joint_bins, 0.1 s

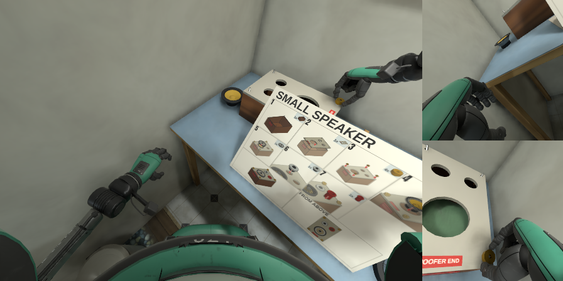R joints 110 78 -115 86 101 -43 -13, 546 -457 155, -1 -1 -100, 96 28 -1, 15, tips 17 25 124, 15 65 125, 6 44 72, -10 41 65, -21 40 59. L joints -31 33 -7 128 14 -22 7, 369 166 -6, 39 -15 -91, -84 35 -41, 46, tips 15 -17 124, 21 -77 125, 4 -77 125, -13 -77 121, -27 -79 109. Torso joints 264. Base. Head 0 50. Camera 122 -10 528, 56 1 -83, 0 -100 -1

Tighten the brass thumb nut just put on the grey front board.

128 128 128 128 128 128 128 47 123 129 128 133 127 128 128 128 128 128 128 128 128 128 128 128 128 128 128 128 128 128 122 128 128 128 128 128 128 128 128 128 128 128 128 128 128 128 128 128 128 128 128 128
